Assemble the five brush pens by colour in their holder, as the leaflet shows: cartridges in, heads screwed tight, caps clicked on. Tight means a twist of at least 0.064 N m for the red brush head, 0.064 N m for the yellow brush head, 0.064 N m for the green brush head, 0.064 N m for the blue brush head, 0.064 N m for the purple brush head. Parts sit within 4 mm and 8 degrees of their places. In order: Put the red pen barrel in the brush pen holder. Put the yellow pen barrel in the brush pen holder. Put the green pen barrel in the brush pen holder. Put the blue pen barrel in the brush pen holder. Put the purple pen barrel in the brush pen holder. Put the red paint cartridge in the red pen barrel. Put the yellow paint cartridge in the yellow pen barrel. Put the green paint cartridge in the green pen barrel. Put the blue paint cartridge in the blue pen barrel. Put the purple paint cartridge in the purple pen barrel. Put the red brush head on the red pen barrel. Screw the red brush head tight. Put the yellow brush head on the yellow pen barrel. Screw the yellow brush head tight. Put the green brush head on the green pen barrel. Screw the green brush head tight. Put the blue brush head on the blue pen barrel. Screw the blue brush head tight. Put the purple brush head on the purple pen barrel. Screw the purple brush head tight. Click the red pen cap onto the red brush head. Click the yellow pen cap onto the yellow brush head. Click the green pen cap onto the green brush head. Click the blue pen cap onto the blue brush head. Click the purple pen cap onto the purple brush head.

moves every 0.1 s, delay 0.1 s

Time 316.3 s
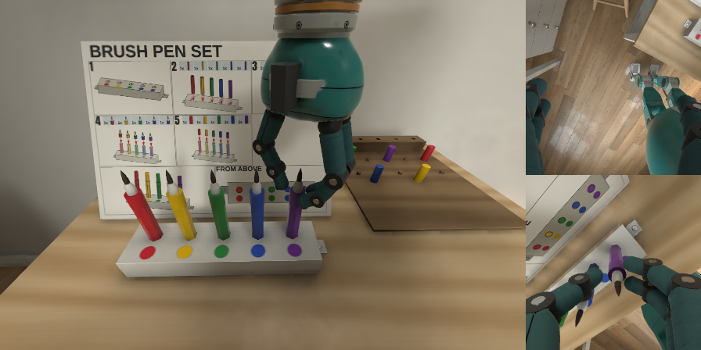C536 R510537292502600499580498439021t500481646i512518647m488519646e582475308 L398465237499600500592501540126t500575645i512426647m488426647e395416163 E476537

Rt500505500i500495500m500496500
hold
Rt500505500i500495500m500496500
Rt500505500i500495500m500496500
Rt500501500i500499500m500496500
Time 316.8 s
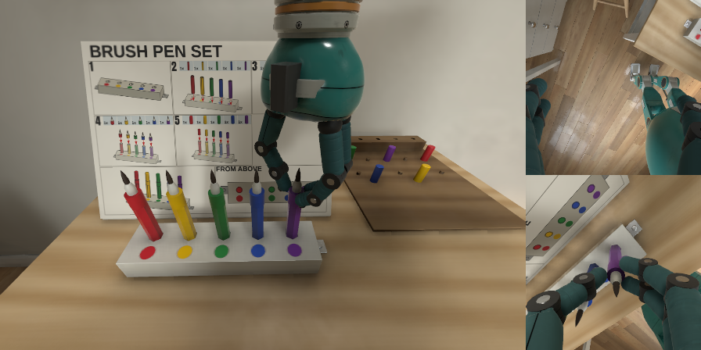C536 R510537292502600499579498439012t500486646i512514647m488515647e582475308 L398465237499600500592501540126t500575645i512426647m488426647e395416163 E476537

Rt500504498i500497499m500498499
R500501500t500510495i500493496m500494497
Rt500516493i500489495m500490496
R500501500500509500500t500516493i500488495m500488495
R501501500500526500500
